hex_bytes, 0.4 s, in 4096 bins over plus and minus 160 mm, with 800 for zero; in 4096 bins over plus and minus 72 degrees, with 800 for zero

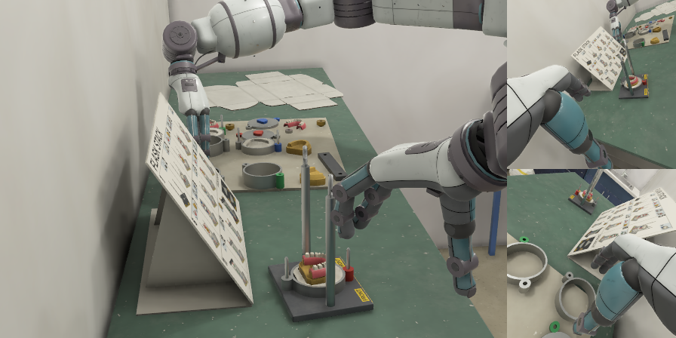R -147 518 1492, -1 100 0, 16 0 -99, 102, tips 21 -4 153, 29 119 155, 6 119 155. L 154 358 669, -4 97 23, 69 19 -70, 119, tips 22 14 152, 30 -130 154, 6 -130 154. Base. Camera 620, -1 36 93, 100 4 0

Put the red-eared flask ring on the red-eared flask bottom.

80980381980080080023C800800800800800800800800800800800800800800800000800800800800800800800800800800800800
